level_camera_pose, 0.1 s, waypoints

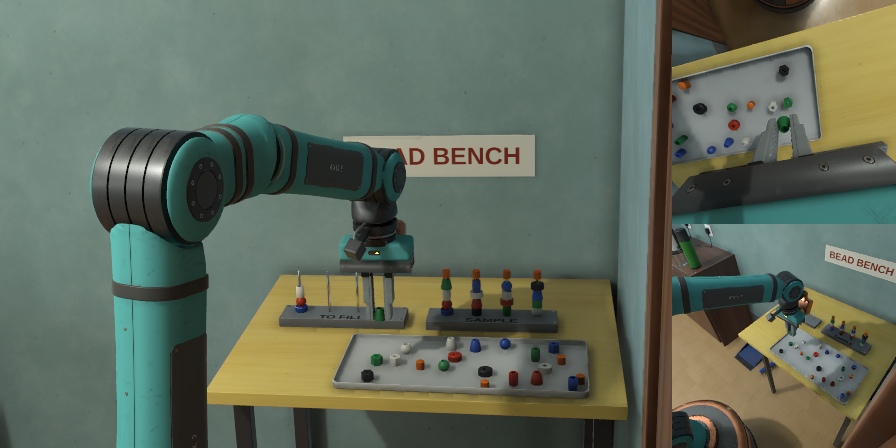R 34 662 1610, 0 100 0, -98 0 19, 17. Camera 757, -2 30 95, 100 5 0
R508665652500600500402500519017

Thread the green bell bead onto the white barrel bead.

R498660669500600500402500519013
